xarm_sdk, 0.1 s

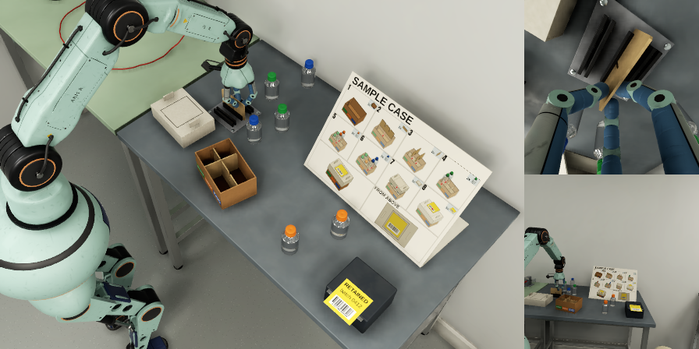R 560 22 69, 1 0 -100, 99 13 1, 10, tips 0 -12 147, 11 6 147, -12 7 147. Base. Camera -41 -926 1217, 35 48 -80, 80 -60 -1
arm.set_servo_cartesian([560.3, 22.2, 69.2, 179.5, 0.1, 97.6])
arm.set_gripper_position(61)
arm.move_thumb(0.0, -12.1, 146.9)
arm.move_index(11.4, 6.5, 147.3)
arm.move_middle(-12.1, 7.0, 146.6)
base.move(0.0, 0.0, 0.0)

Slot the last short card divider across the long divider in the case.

arm.set_servo_cartesian([560.4, 22.3, 69.6, 179.5, 0.1, 97.6])
arm.set_gripper_position(6)
arm.move_thumb(0.0, -6.1, 147.0)
arm.move_index(5.4, 3.4, 146.3)
arm.move_middle(-8.1, 4.0, 146.6)
base.move(-0.1, 0.0, 0.0)
